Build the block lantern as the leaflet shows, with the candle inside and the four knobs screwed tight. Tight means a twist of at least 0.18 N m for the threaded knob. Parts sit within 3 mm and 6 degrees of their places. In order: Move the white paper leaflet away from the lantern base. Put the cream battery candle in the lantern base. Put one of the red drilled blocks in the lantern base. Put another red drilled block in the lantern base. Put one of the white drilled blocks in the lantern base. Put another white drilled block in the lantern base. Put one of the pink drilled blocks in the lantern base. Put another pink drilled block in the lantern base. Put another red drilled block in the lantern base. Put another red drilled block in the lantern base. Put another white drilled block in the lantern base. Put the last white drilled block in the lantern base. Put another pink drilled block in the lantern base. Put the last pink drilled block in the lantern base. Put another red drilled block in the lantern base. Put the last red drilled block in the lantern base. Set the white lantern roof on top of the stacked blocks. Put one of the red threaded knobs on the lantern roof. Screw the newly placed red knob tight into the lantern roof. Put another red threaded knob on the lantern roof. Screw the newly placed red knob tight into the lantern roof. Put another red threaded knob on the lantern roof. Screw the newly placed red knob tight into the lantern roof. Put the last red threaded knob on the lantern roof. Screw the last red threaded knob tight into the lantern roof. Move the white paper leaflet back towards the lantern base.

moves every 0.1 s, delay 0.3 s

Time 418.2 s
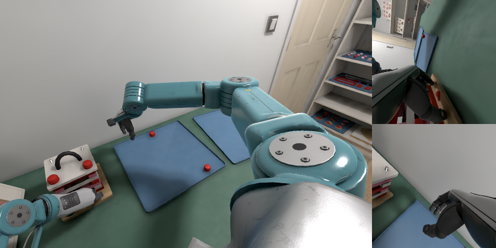C537 R447610382500600499442501582036t515521624i524573625m506573625e534556356 L423634325471586542419502441046t510495623i513411625m506457573e423575224 E441537

R514517530500533499500
R514516529500533499500
R513516529500533500500
R512515527500530500500
R510513522501524499500
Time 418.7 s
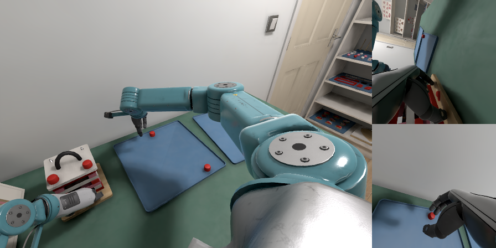C537 R454618398500600500500500600036t515521624i524573625m506573625e525560354 L423634324471586542419502441046t510495623i513411625m506457573e422575224 E441537

R506508514501516500500
hold
R499501502
hold
R499501501
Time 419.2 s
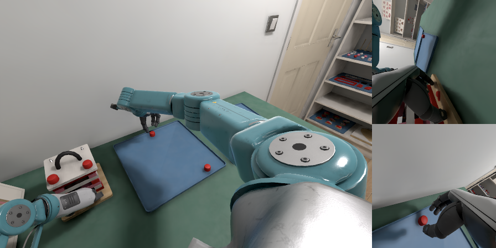C537 R461624410500600500547500588036t515521624i524573625m506573625e510563350 L423634324471586542419502441046t510495623i513411625m506457573e423575224 E441537

hold
hold
R500508502
R499515502499500499500
R498518502
R498516501
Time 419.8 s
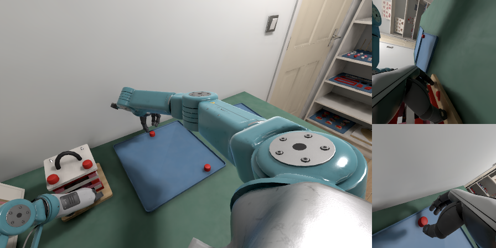C537 R460625411500600500548500588036t515521624i524573625m506573625e510563350 L423634324471586542419502441046t510495623i513411625m506457573e423575224 E441537

R500514501
R500512501
R499508501
hold
hold
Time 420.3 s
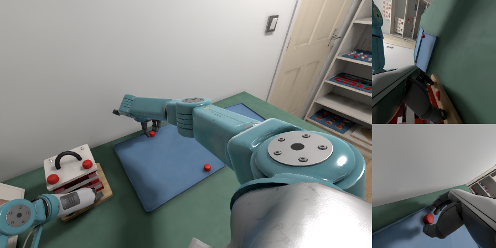C537 R460632411501600499548500588036t515521624i524573625m506573625e506566347 L423634324471586542419502441046t510495623i513411625m506457573e423575224 E441537

Rt500503500i500497500m500497500
Rt500506500i500495500m500492500
Rm500495500
Rt500505500i500495500m500495500
Rt500505500i500495500m500496500
Rt500501500i500498500m500499500
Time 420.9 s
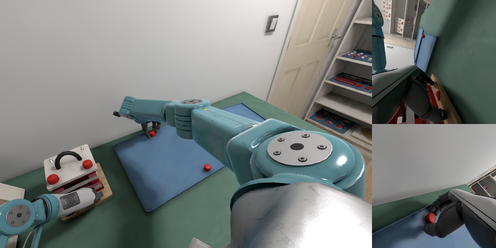C537 R460634411500600499548500588029t515525624i524569625m506568625e505567347 L423634324471586542419502441046t510495623i513411625m506457573e423575224 E441537

Rt501504499i499498499m500498499
Rt501508498i499497499m500497499
Rt501505498i499499499m500498499
Ri500498500m500497499
Rt500505499i500497500
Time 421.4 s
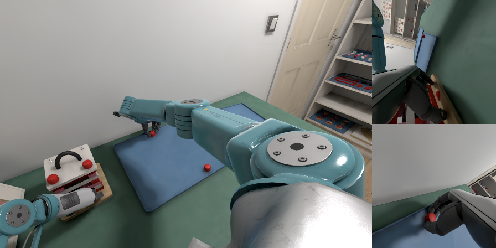C537 R460634411500600499548500588021t515529624i524565625m506565625e505567347 L423634324471586542419502441046t510495623i513411625m506457573e423575224 E441537

Rt500506499m500496499
Ri499496499
R500499501t500508498m500496499
R499488500i499496499m500496499e505491505
R498476499500498500500
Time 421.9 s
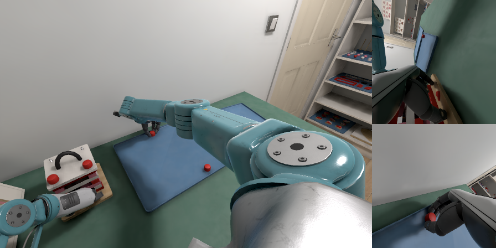C537 R460634411500600499548500588019t515530624i524565625m506564625e505567347 L423634324471586542419502441046t510495623i513411625m506457573e423575224 E441537

R492471490500489500500i500496499
R485472479500479500500t500509498m500495498
R481476471500472500500i500495499
R478480466499467500500t500510497
R476483465499465500500
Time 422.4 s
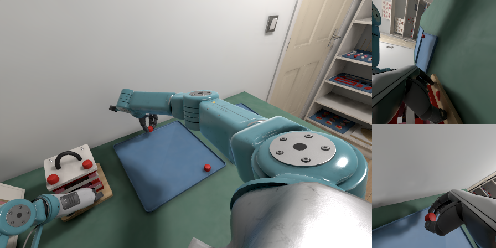C537 R459625409500600500542500591019t515530624i524564625m506564625e510563350 L423634324471586542419502441046t510495623i513411625m506457573e423575224 E441537

R475483465499465500500
R475483465499464500500i499495498e512490504
R475483466499464500500e509489503
R473484468499465500500
R471484469499465500500
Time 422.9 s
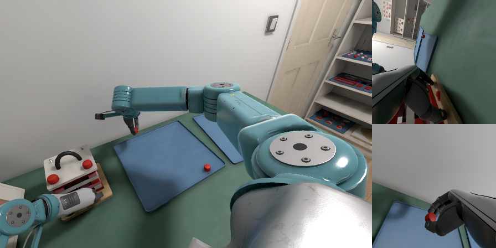C537 R446613390500600501479500598018t515531624i524564625m507564625e524559354 L423634324471586542419502441046t510495623i513411625m506457573e423575224 E441537

R470484470499465500500
R469484471499465500500
R468485473499465500500
R467485475499465501500
R466485476499465501500
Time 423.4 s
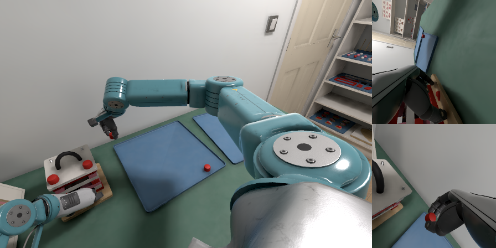C537 R432604372501600500424501565018t515531624i524564625m507564625e524555355 L423634325471586542419502441046t510495623i513411625m506457573e423575224 E441537

R465485477500465500500
R464486477500465500500
R464486478500465500500
R464488479500466500500
R465491479500467501500
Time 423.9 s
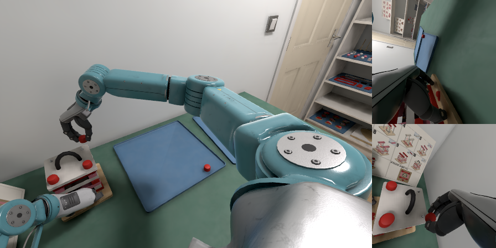C537 R415596359501600500400501506018t515531624i524564625m507564625e512554353 L423634325471586542419502441046t510495623i513411625m506457573e423575224 E441537

R471503481500474501500
R478515485501482500500
R486523491501491500500
R492522495t502510498m499494498
R497515500
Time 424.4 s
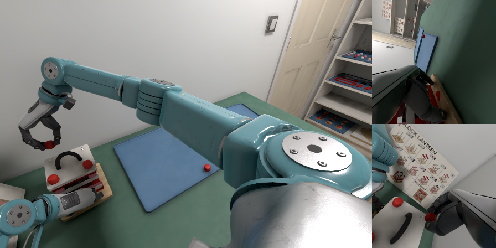C537 R399591348500600499410500455018t515531624i524564625m507564625e486550339 L423634325471586542419502441046t510495623i513411625m506457573e423575224 E441537

hold
R499502501
hold
hold
hold
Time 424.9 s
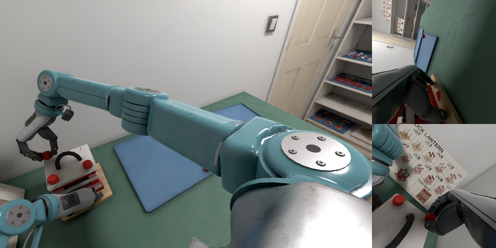C537 R395599345500600500414500448018t516530624i524564625m506563625e479552332 L423634325471586542419502441046t510495623i513411625m506457573e423575224 E441537

hold
R500505501
R500509500t500511497m500496498
R500510500
R500508501500501500500
R500505501500507500500
R499503501500514500500e517504516
R500502501500518500500
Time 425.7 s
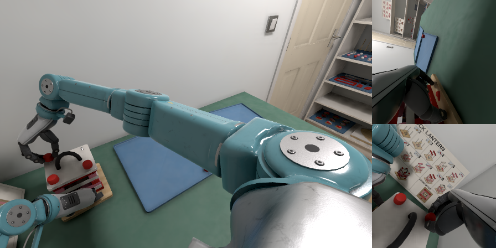C537 R395602344500600500414500449018t516530624i524564625m506563625e479554333 L423634325471586542419502441046t510495623i513411625m506457573e423575224 E441537

R500502501500521500500
R499502501500529500500
R499502501499537500500e515502511
R499502500499543500500e508509504
R499502500500548500500
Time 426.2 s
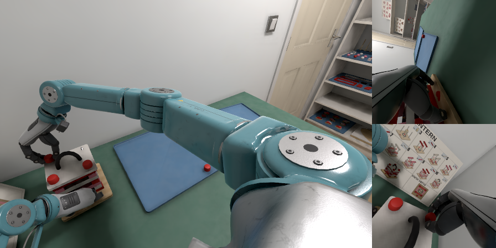C537 R395603344500600500404500472018t515531624i524564625m506564625e487555339 L423634325471586542419502441046t510495623i513411625m506457573e423575224 E441537

R499502501500550500500
R499502501500550500500
R499502501500550500500
R498502502500550499500
R498502502500550499500
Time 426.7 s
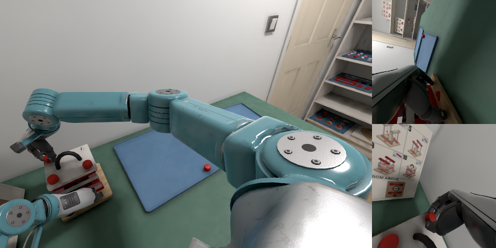C537 R395603344500600500412500548018t514531624i524564625m506564625e489557341 L423634325471586542419502441046t510495623i513411625m506457573e423575224 E441537

R499502501501550499500e460488455
R500501501501536499500
R500501501501516499500
R500501501500504499500
hold
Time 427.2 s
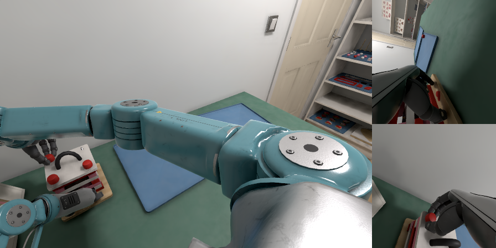C537 R395603344500600499483501599018t514530624i524563625m506563624e472555324 L422634325471586542419502441046t510495623i513411625m506457573e423575224 E441537

hold
Rt501507498i499497499m500497499
Rt500502500i500499500m500499500
Rt500499500i500501500m500501500
Rt500499500i500502500m500502500
Rt500498500i500502500m500502500
Rt500498500i500502500m500503500
Rm500502500
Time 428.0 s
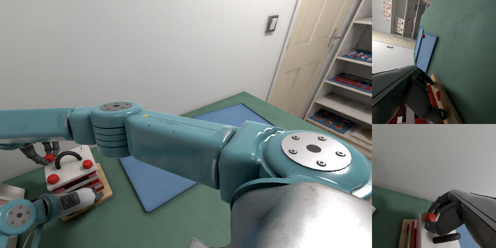C537 R395603344501600500497500600021t514529624i524564625m506564625e469554319 L423634324471586542419502441046t510495623i513411625m506457573e423575224 E441537

Rt501498500
R499501501500494500500i500501500m500501500
R499501501500477500500i500501500
R500501502499461500500i500502501
R501501502499451500500
R501501501499445500500e539503537
R500500500499443500500
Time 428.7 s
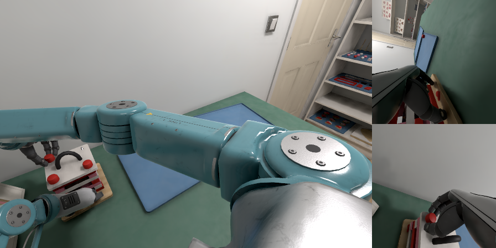C537 R395603344501600500483500599027t514526624i524567625m506567625e472555324 L423634325471586542419502441046t510495623i513411625m506457573e423575224 E441537

R500500501499443500500e526498521
R499501502499447501500
R499500503499452501500
R499500502499457501500t501504500i499495500m501497501
R499500501499463501500t501503499i499497499m501500500
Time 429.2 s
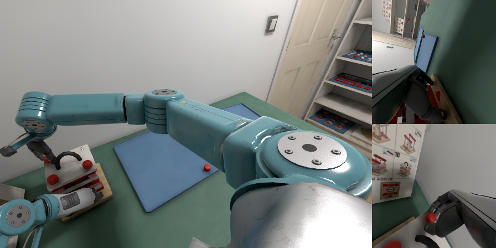C537 R395603344502600500409502541028t515526624i524568626m506568625e489557341 L422634325471586542419502441046t510495623i513411625m506457573e423575224 E441537

R499501501499468500500t500501500
R499501502500470500500t500501500i500498500m500499500
R499501501500479500500t500505499i500496499m500496499
R499501501501501500500t501510498i500493499m499494499
R499500501501520500500t501511497m499495498e521503518
